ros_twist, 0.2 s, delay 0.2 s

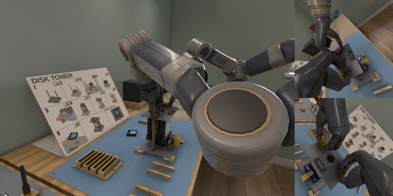R 543 -62 161, -1 0 -100, 91 42 -1, 17, tips 15 31 124, 24 62 125, 6 63 125, -10 42 56, -22 41 51. L 544 54 160, -1 0 -100, -7 100 0, 16, tips 16 -30 124, 24 -62 125, 6 -62 125, -10 -42 56, -22 -41 51. Base. Camera 339 552 362, 41 -87 -27, -90 -43 2

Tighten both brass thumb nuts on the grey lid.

right_twist: {linear: {x: 0.000, y: 0.000, z: 0.000}, angular: {x: 0.00, y: -0.02, z: -1.24}}
right_gripper: {position: 0.003}
right_thumb: {thumb_x: -0.009, thumb_y: -0.073, thumb_z: 0.023}
right_index: {index_x: 0.005, index_y: 0.033, index_z: 0.010}
right_middle: {middle_x: 0.001, middle_y: 0.037, middle_z: 0.015}
right_ring: {ring_x: 0.000, ring_y: 0.000, ring_z: 0.000}
right_little: {little_x: 0.000, little_y: 0.000, little_z: 0.000}
left_twist: {linear: {x: 0.000, y: 0.000, z: 0.000}, angular: {x: -0.06, y: 0.00, z: -1.34}}
left_gripper: {position: 0.003}
left_thumb: {thumb_x: 0.000, thumb_y: 0.070, thumb_z: 0.020}
left_index: {index_x: 0.006, index_y: -0.039, index_z: 0.012}
left_middle: {middle_x: 0.001, middle_y: -0.038, middle_z: 0.016}
left_ring: {ring_x: 0.000, ring_y: 0.000, ring_z: 0.000}
left_little: {little_x: 0.000, little_y: 0.000, little_z: 0.000}
cmd_vel: {linear: {x: 0.000, y: 0.000}, angular: {z: 0.00}}
